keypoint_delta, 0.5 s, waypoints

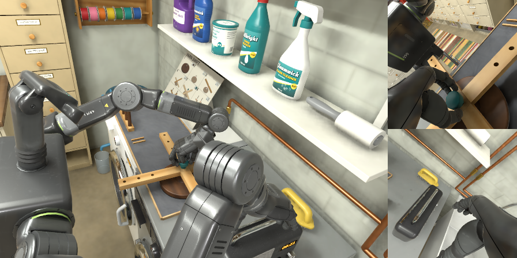R 150 430 309, 0 100 0, 90 0 44, 96, tips 15 -12 123, 21 106 124, 4 106 125, -13 107 122, -28 104 102. L 13 649 725, 0 100 1, 99 0 16, 35, tips 14 -21 124, 24 -70 126, 6 -72 126, -10 -43 56, -22 -42 51. Base. Camera 762, 4 57 82, 100 -8 0

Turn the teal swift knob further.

R499499501501500500501500500 L500500501467500552532500445t501506500i499493500m500494500r500502506l501503506 B500500500
